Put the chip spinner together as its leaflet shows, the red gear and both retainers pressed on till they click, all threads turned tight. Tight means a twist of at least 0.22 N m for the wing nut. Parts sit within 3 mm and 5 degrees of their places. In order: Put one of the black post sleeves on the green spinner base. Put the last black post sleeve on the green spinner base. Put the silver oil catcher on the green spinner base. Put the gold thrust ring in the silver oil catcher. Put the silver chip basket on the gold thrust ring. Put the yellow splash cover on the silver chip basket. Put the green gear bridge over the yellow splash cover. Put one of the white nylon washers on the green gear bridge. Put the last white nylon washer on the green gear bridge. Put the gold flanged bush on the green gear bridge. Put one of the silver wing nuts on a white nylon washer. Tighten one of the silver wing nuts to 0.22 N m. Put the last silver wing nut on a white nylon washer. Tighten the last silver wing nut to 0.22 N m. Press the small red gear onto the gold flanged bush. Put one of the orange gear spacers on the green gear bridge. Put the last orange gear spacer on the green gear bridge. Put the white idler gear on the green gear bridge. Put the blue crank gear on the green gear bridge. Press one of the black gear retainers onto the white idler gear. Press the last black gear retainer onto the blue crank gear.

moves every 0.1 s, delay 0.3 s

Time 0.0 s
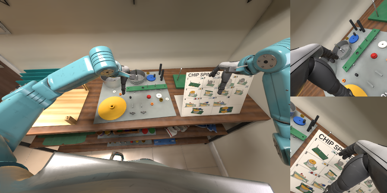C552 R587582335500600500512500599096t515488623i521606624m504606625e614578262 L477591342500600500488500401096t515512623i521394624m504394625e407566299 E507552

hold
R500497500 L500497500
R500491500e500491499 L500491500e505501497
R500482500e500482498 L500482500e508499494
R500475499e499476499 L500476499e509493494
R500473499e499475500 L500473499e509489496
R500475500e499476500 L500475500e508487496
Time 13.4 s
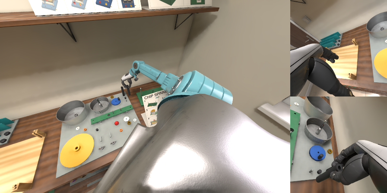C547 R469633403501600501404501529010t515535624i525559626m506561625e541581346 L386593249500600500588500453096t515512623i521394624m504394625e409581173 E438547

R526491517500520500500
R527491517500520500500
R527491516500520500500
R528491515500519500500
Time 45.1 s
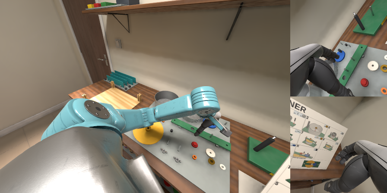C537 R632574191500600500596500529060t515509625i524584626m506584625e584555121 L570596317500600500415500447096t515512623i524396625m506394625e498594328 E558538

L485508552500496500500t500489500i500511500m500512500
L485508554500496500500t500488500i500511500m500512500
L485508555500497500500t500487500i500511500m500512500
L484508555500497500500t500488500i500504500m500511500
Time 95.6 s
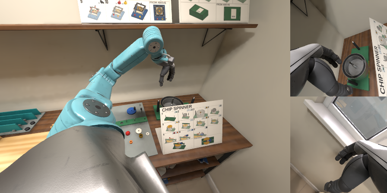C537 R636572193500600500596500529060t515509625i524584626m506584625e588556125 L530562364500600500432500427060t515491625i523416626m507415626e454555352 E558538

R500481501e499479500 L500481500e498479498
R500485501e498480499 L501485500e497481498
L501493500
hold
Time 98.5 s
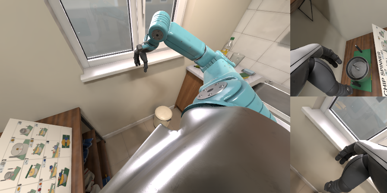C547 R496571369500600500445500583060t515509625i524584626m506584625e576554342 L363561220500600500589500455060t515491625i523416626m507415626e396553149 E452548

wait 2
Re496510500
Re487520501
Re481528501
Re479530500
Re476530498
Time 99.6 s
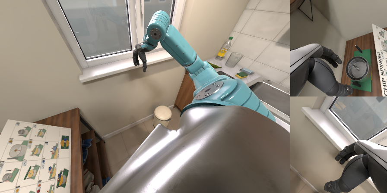C547 R496571369499600500445500583060t515509625i524584626m506584625e564570341 L363561219500600500589500455060t515491625i523416626m507415626e397553149 E451548

hold
B500500501
B500500504
B499501509
B499501515
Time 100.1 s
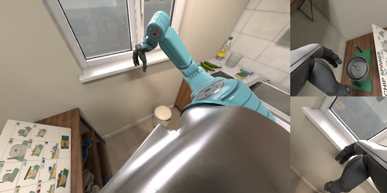C547 R496571370500600500445500583060t515509625i524584626m506584625e563571342 L363560219500600500589500455060t515491625i523416626m507415626e397553149 E451548

B498502521
B498502527
B498502533
B497502538
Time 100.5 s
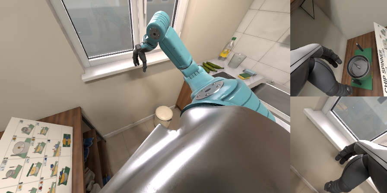C547 R496571370500600500445500583060t515509625i524584626m506584625e562571342 L363561219500600500589500455060t515491625i523416626m507415626e397553147 E451548

B496503543
B496504547
B496504552
B496504557
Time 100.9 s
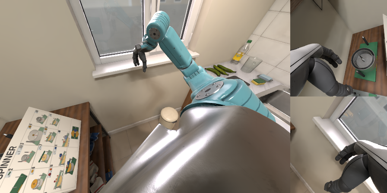C547 R496571369500600500445500583060t515509625i524584626m506584625e561570342 L363561219500600500589500455060t515491625i523416626m507415626e398553146 E451548

B496504562
B495504565
B494504569
B494505572
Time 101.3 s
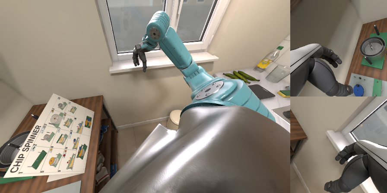C547 R496571369500600500445500583060t515509625i524584626m506584625e560570343 L363561219500600500589500455060t515491625i523416626m507415626e399553146 E451548

B494505575
B494505578
B494505580
B494505582
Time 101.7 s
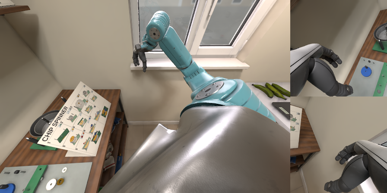C547 R496571370500600500445500583060t515509625i524584626m506584625e560570343 L363560219500600500589500455060t515491625i523416626m507415626e399553145 E451548

B493506583
B493506584
B493506585
B494505585
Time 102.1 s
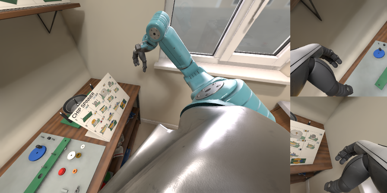C547 R496571369500600500445500583060t515509625i524584626m506584625e559570343 L363561219500600500589500455060t515491625i523416626m507415626e399553144 E451548

B494505585
B493505584
B493506583
B494506582
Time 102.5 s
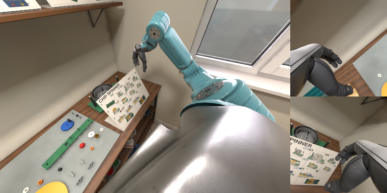C547 R496570370500600500445500583060t515509625i524584626m506584625e559570343 L363561219500600500589500455060t515491625i523416626m507415626e400553145 E451548

B494505580
B494505578
B494505576
B494505573
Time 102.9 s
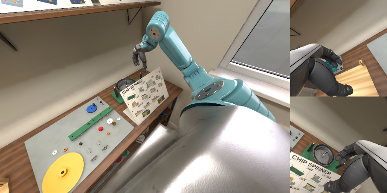C547 R496570370500600500445500583060t515509625i524584626m506584625e560570343 L363561219500600500589500455060t515491625i523416626m507415626e399553145 E451548

B494505569
B495504565
B496504562
B496504558
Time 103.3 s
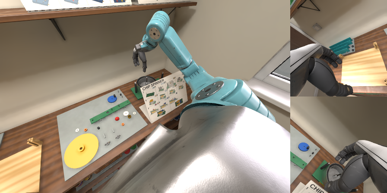C547 R496570370500600500445500583060t515509625i524584626m506584625e560570343 L363561219500600500589500455060t515491625i523416626m507415626e399553145 E451548

B496504553
B496503548
B496503543
B497502538
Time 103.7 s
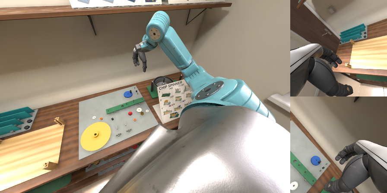C547 R496571369500600500445500583060t515509625i524584626m506584625e561570342 L363561219500600500589500455060t515491625i523416626m507415626e398553146 E451548

B498502533
B498502527
B498502521
B499501516
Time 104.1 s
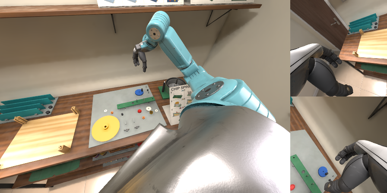C547 R496570370500600500445500583060t515509625i524584626m506584625e562570342 L363560219500600500589500455060t515491625i523416626m507415626e398553147 E451548

B499501510
hold
hold
hold
